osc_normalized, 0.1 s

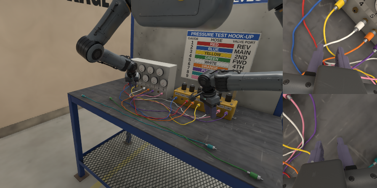R 250 -118 99, 30 -15 -94, -52 -85 -3, 31. L 260 469 102, 45 31 -84, 64 -77 6, 28. Base. Camera -564 -329 492, 70 61 -37, 67 -74 5

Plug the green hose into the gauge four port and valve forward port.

[-0.075, -0.091, -0.004, -0.003, 0.008, -0.112, 0.34, -0.057, 0.026, -0.009, -0.009, -0.005, 0.100, 0.40, 0.000, 0.000, 0.000]
